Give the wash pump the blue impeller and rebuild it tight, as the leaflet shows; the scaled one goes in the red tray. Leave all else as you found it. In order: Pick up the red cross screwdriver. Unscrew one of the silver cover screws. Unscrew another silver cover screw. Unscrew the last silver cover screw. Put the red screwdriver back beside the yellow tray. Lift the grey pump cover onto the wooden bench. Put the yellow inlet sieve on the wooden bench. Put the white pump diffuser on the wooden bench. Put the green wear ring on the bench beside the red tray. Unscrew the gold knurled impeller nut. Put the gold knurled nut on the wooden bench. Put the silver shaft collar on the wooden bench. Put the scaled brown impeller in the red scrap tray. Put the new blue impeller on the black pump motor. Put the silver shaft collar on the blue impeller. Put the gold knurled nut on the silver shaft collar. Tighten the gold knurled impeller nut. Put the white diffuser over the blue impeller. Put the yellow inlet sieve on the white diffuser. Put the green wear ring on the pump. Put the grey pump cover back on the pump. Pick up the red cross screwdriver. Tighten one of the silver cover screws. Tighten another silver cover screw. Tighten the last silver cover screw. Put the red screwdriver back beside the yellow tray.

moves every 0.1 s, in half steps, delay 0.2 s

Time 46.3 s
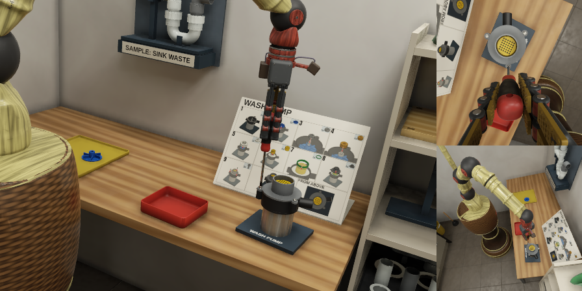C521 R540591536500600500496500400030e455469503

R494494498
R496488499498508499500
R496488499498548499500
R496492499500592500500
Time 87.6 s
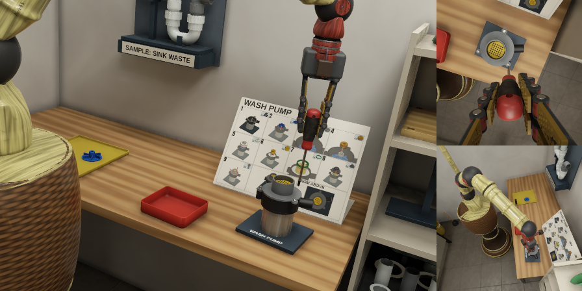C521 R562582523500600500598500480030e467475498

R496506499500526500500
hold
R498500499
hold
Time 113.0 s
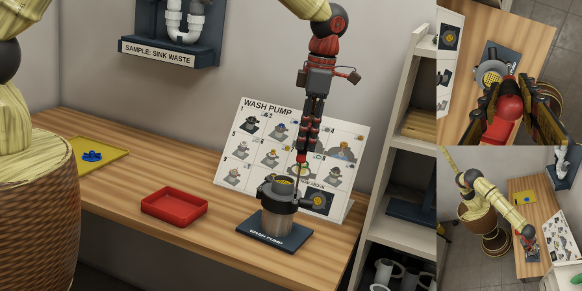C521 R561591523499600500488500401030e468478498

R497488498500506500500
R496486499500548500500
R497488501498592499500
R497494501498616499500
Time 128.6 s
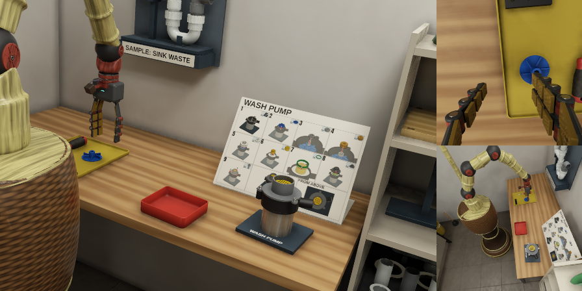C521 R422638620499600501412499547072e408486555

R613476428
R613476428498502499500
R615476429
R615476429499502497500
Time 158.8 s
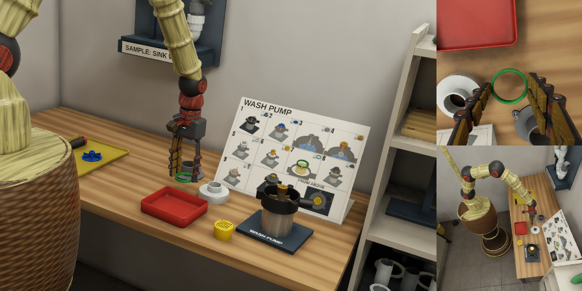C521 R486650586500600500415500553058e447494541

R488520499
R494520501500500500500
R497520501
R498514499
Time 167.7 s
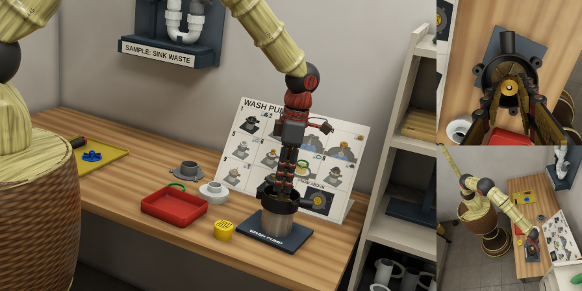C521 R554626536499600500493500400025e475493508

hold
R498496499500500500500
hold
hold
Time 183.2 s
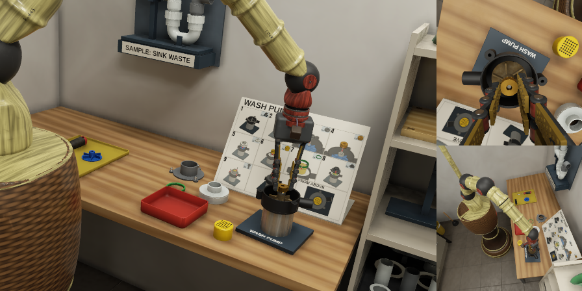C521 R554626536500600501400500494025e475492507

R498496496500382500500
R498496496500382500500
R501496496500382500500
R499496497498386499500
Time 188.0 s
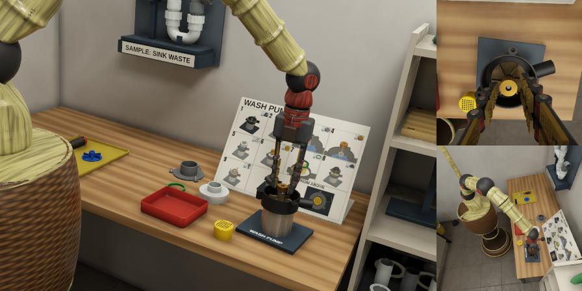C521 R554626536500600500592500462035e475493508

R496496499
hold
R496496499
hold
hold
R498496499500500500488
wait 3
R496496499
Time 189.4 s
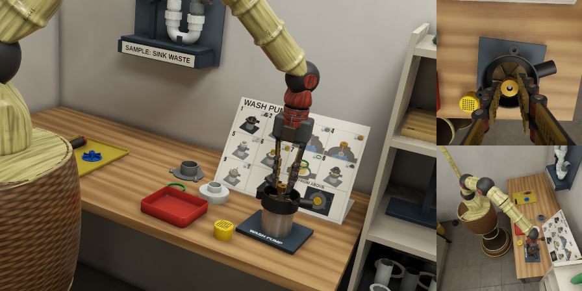C521 R554626536500600500592500462026e475493508

R498496499500388500500
R498496499501382498500
R498496499501382498500
R498496499502382501500
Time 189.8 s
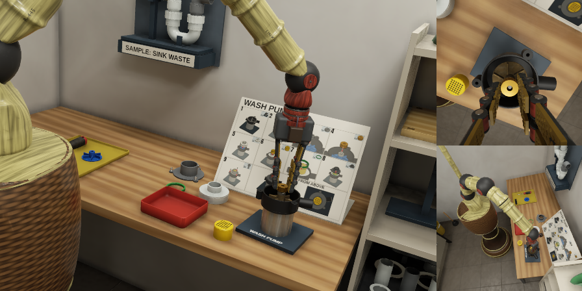C521 R554626536500600500599500512026e475493508

R498496499502382501500
R497496501500382500500
R497496501501382498500
R496496499501382498500
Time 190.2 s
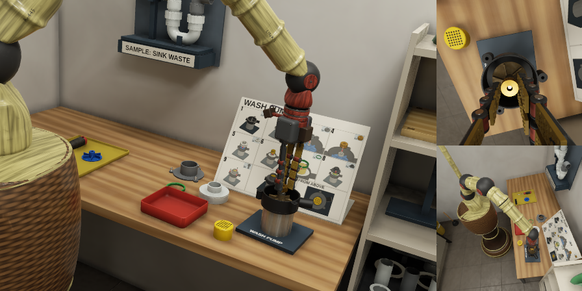C521 R554626536499600500557500582026e475493508

R496496499502382501500
R496496499500382500500
R496496499500382500500
R496496499500382500500
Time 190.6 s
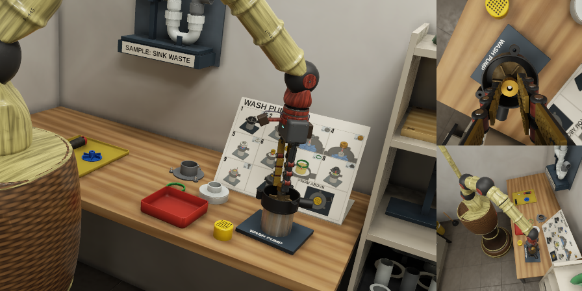C521 R554626536500600500476500597026e475492508

R496496499499382502500
R496496499499382502500
R496496499502382501500
R494496498502382501500
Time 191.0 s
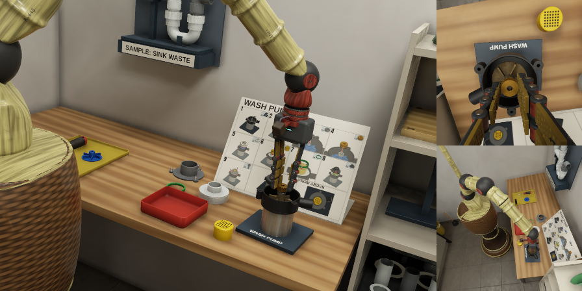C521 R554626536500600500411500546026e475492508

R494496498500382500500
R494496498500382500500
R497496498500382500500
R497496498500382500500
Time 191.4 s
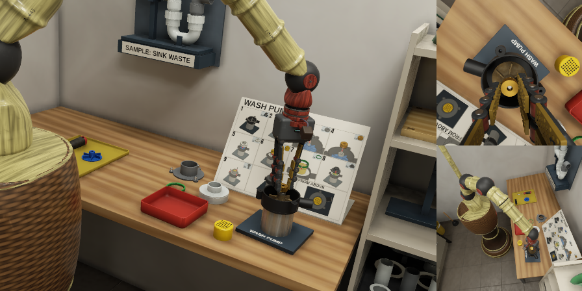C521 R554626536500600500407500463026e475492508

R497496498500382500500
R497496498500386500500
R497494498500424500500
R497492498500468500500
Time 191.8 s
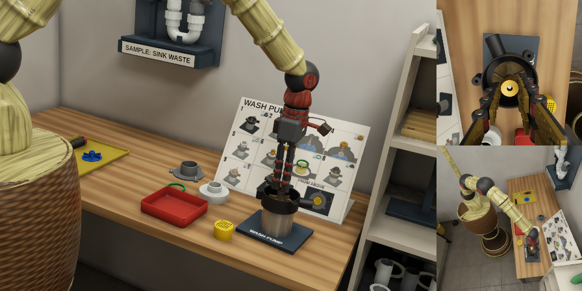C521 R554626536500600500466500406026e475492508

R497490498
hold
hold
hold
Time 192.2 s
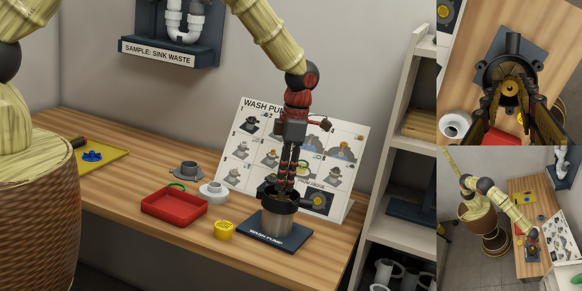C521 R554625536500600500500500400026e475492508

R497478498500502500500
R501460496500508500500
R513452485500532500500
R525462474500560500500
R537478465500584500500
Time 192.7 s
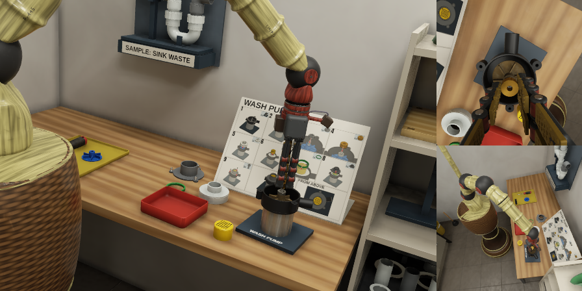C521 R554621536500600500497500400026e474490507

R543490462500596500500
R543498459500600500500
R544496460498602499500
R543498459498602499500
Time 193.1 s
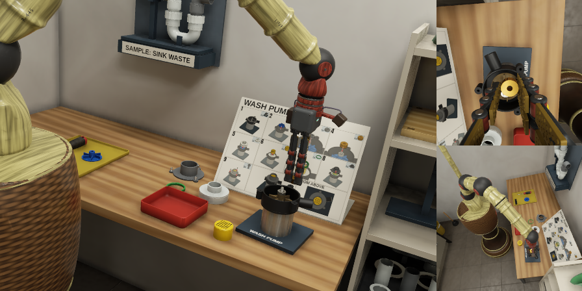C521 R561617529500600500446500416026e477491503

R543508459498602499500
R540534460498598499500
R539562464498592499500
R532596468500580500500
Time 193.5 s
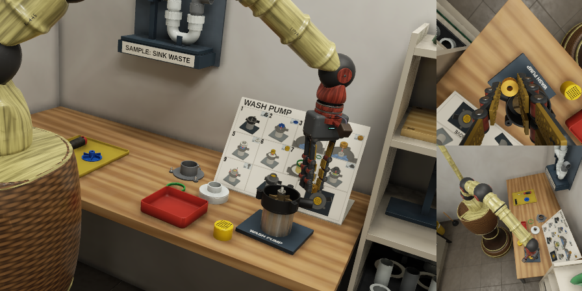C521 R571618521499600500403499474026e482496499

R525614474501564498500
R519612479499552497500
R515596481499542497500
R508568488499528497500
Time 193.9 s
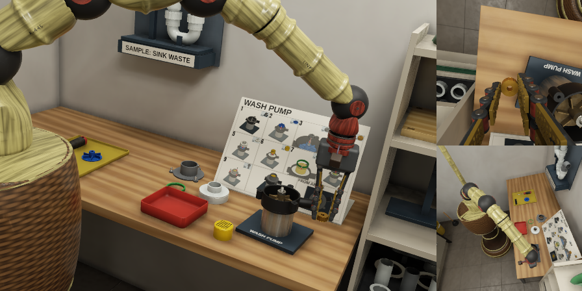C521 R579636514498600500405498531026e491513497

R502546494499516497500
R499528497499508497500
R498524499
R498520499
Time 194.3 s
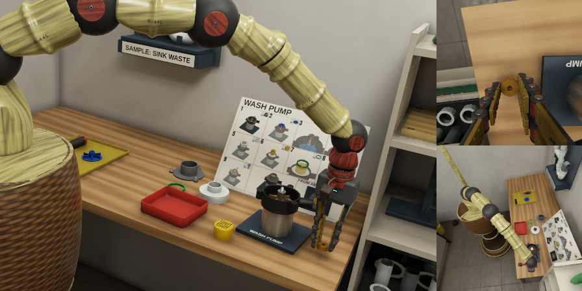C521 R582653511499600500415499552026e495525496

R498518499
hold
R498498499
hold
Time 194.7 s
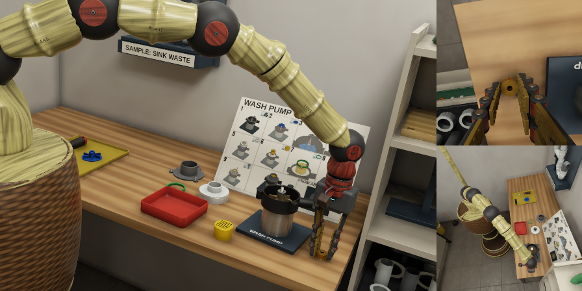C521 R582658511499600500415500553026e496530496

hold
R496496499500500500514
hold
hold
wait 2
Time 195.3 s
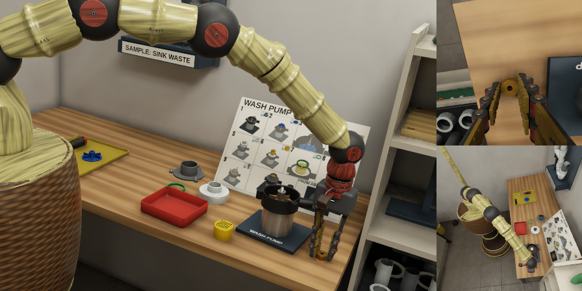C521 R582659511500600500415500553026e496530496

hold
R498492499
R498478499
R498458499
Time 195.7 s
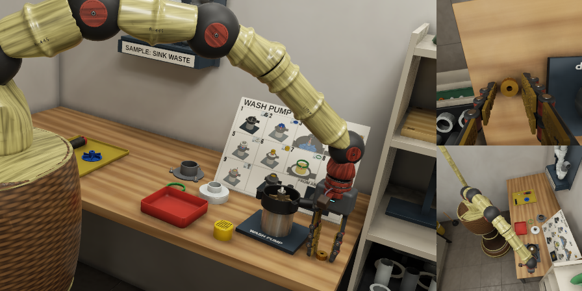C521 R582659511500600500415500553040e496530496

R496442499
R491434503
R483418510
R479398517
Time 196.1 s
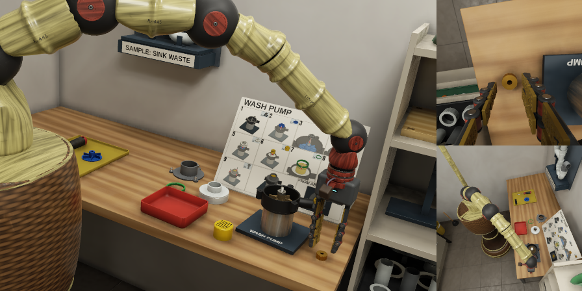C521 R581650511500600500415500553040e495525496

R472380522
R462378530
R440402548
R417436567
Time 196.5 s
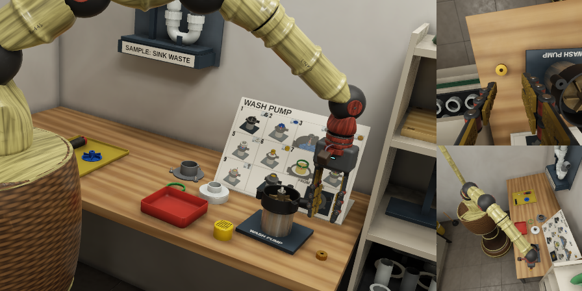C521 R577630515500600500415500553040e489509497

R409470576
R417486571
R435498552
R457498531
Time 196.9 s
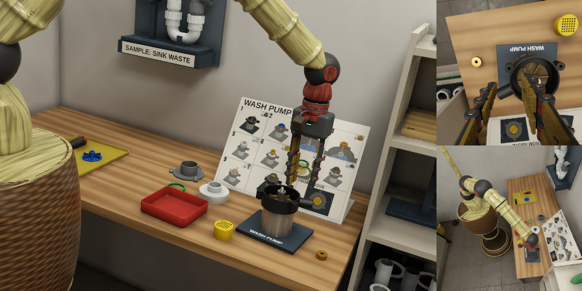C521 R561618529500600500415501553040e478492503

R479498512
hold
R496496499
hold
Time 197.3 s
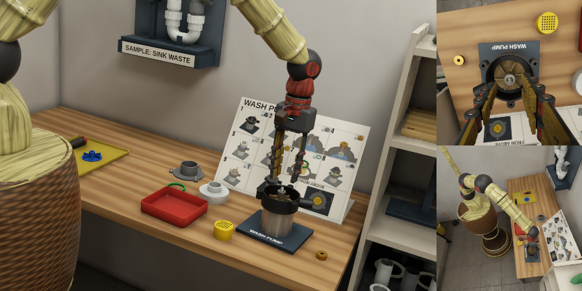C521 R554619535500600500415500553040e473489507

hold
hold
R498508499501500498496
R498522499
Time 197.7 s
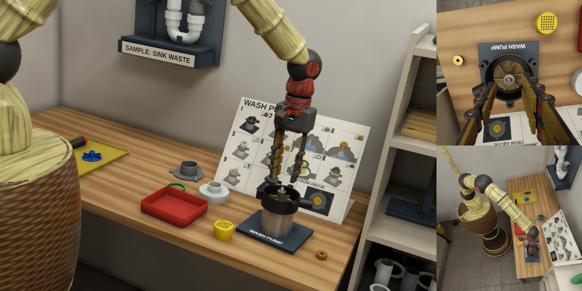C521 R554619536500600500415500553040e473488507

R496534499
R497536501
R497532501
R497522498
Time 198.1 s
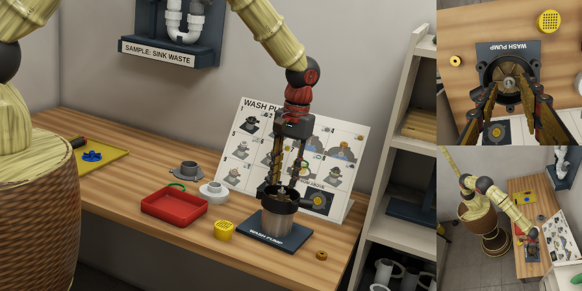C521 R554624536500600500415500553036e474491507

R498508499
hold
hold
hold
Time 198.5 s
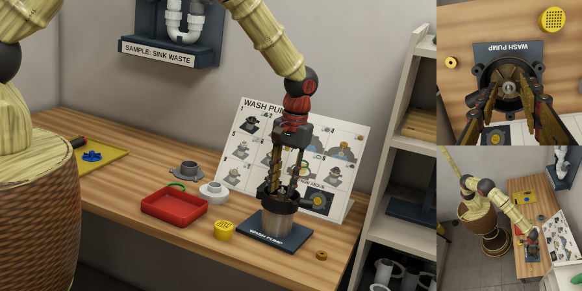C521 R554629536500600500415500553036e476494508

R497496498500500500481
hold
hold
hold
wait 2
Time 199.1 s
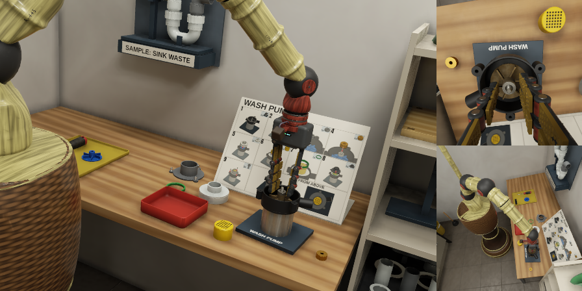C521 R554629536500600500415500553029e476494508

hold
hold
R497486501500500500496
R497470501
R494454501
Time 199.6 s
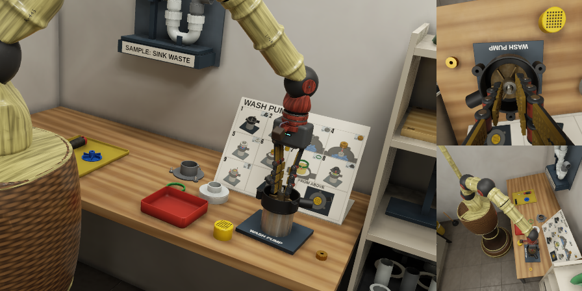C521 R554629536500600500415500553020e476494508

R493446503
R483450515
R465466537
R445488559
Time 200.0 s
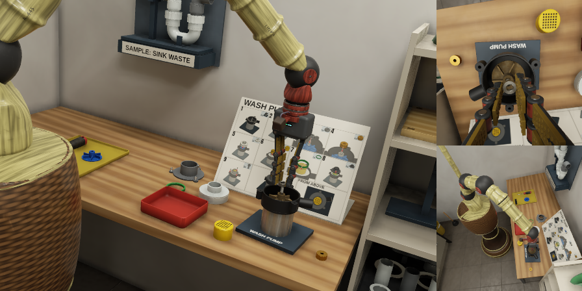C521 R554621536500600500415500553020e473490507

R430508576
R429538575
R441572561
R455600544
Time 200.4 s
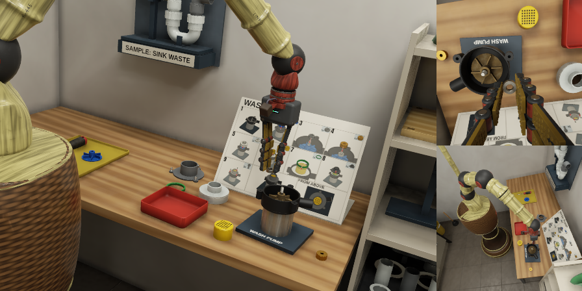C521 R544619547500600500415500553020e468486513

R466610535
R471604528
R474590523
R481564516
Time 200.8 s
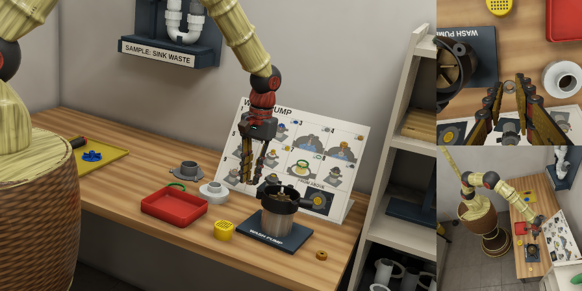C521 R534637559500600499415500553020e469495522

R487544508
R493528503
R497522501
R498520499
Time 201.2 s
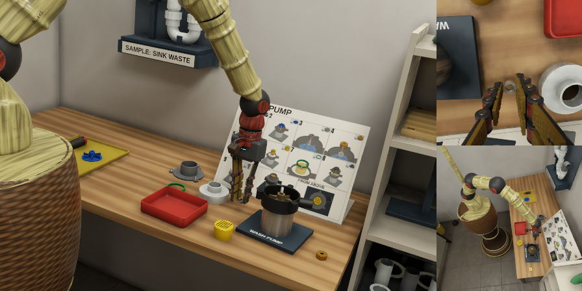C521 R531653563500600500415500553020e471504527

R497520498
R496512499
R496504499
hold
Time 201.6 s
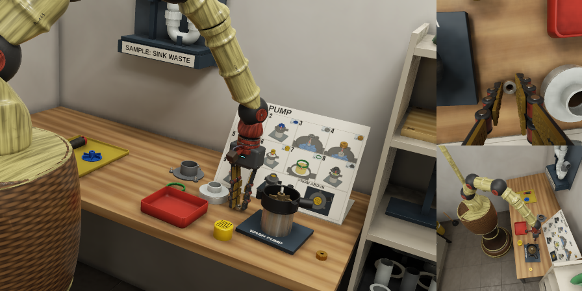C521 R530658563500600500415500553020e473508528

hold
R498498499500500500514
hold
hold
hold
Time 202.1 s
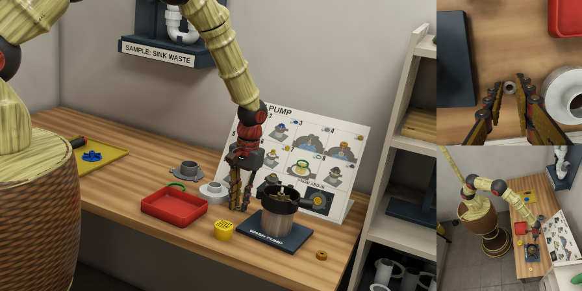C521 R530659563500600500415500553020e473509528

hold
hold
R497484498
R498468499
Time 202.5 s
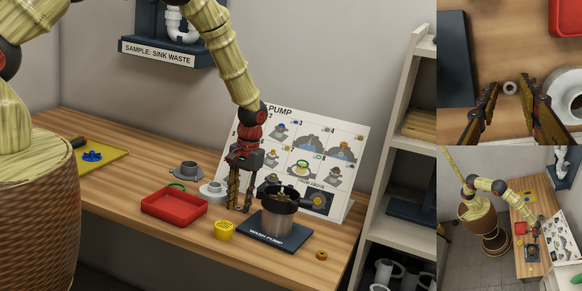C521 R530659563500600500415500553034e473509528

R499450497
R501440496
R507422490
R514402483
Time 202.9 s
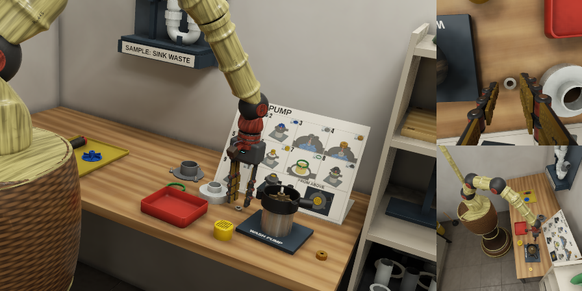C521 R530653563500600500415500553034e471505527

R520386475
R523378470
R536390455
R557420432
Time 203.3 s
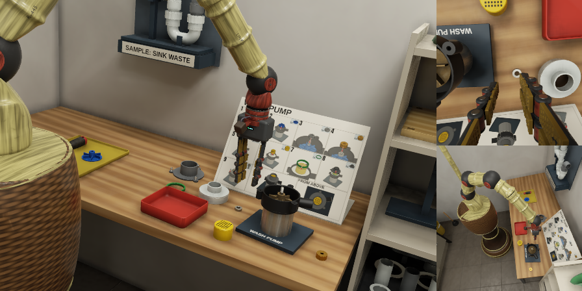C521 R534633559500600500415500553034e467493522

R570458417
R574482415
R560496427
R540496450
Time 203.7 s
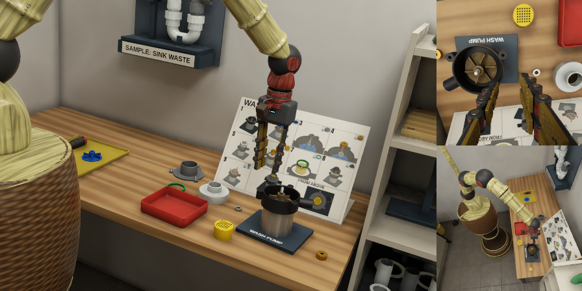C521 R546619545500600501415500553034e468486512

R519494472
R505494489
hold
hold
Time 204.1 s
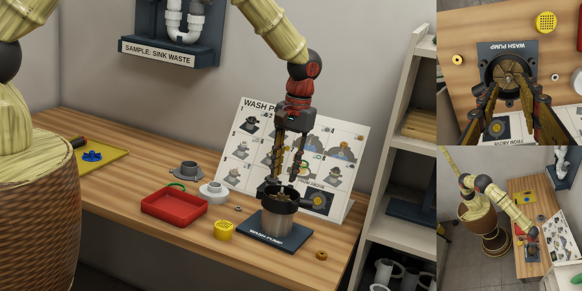C521 R554618536500600500415499553034e473488507

hold
R497514498
R497530498
R497544498
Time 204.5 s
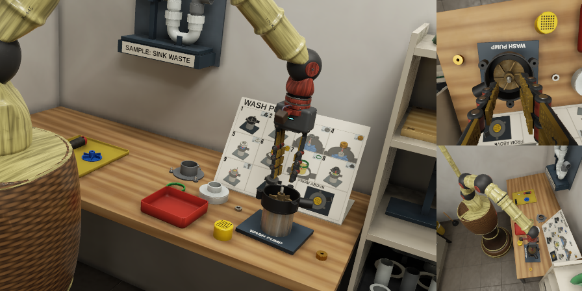C521 R554619536500600500415500553034e473488507

R498544499
R496540499
R497528501
R498514499
